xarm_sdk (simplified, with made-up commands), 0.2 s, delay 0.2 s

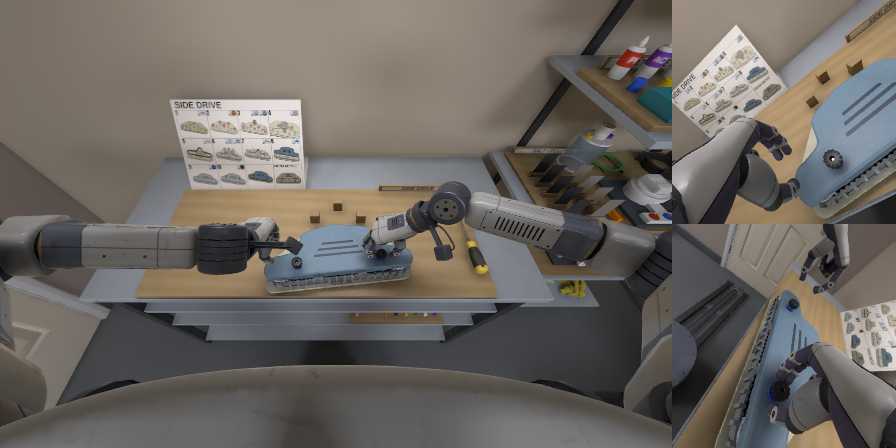R 433 -121 108, 0 -1 -100, 9 100 -1, 35, tips 15 22 125, 23 71 126, 6 72 125, -10 40 64, -22 39 58. L 415 156 153, 0 0 -100, -100 0 0, 33, tips 15 -24 123, 23 -71 125, 6 -72 125, -10 -40 65, -21 -39 59. Base. Head 0 54. Camera 122 0 674, 58 0 -81, 0 -100 0
right.set_servo_cartesian([433.4, -121.0, 108.1, -179.5, -0.1, 174.8])
right.set_gripper_position(307)
right.move_thumb(14.9, 21.9, 124.5)
right.move_index(23.3, 71.5, 125.8)
right.move_middle(6.4, 71.6, 125.3)
right.move_ring(-10.1, 40.0, 63.7)
right.move_little(-21.6, 39.0, 58.4)
left.set_servo_cartesian([415.3, 156.2, 153.4, 179.9, -0.1, -89.8])
left.set_gripper_position(290)
left.move_thumb(15.4, -23.7, 123.4)
left.move_index(23.5, -71.3, 124.9)
left.move_middle(6.3, -71.6, 124.5)
left.move_ring(-10.2, -40.1, 65.4)
left.move_little(-21.0, -38.9, 59.3)
base.move(0.0, 0.0, 0.0)
head.move(0.0, 54.5)

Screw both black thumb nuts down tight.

right.set_servo_cartesian([433.3, -120.6, 107.9, -180.0, -0.2, 209.2])
right.set_gripper_position(304)
right.move_thumb(14.8, 22.1, 124.5)
right.move_index(23.3, 71.4, 125.8)
right.move_middle(6.4, 72.2, 125.3)
right.move_ring(-10.2, 40.1, 65.9)
right.move_little(-21.5, 39.3, 59.7)
left.set_servo_cartesian([411.4, 99.8, 144.3, 180.4, 0.0, -89.9])
left.set_gripper_position(352)
left.move_thumb(14.9, -19.5, 124.1)
left.move_index(23.5, -74.5, 125.4)
left.move_middle(6.3, -74.2, 125.1)
left.move_ring(-9.8, -40.2, 66.3)
left.move_little(-20.6, -38.8, 59.6)
base.move(0.0, 0.1, 0.0)
head.move(-0.2, 54.4)
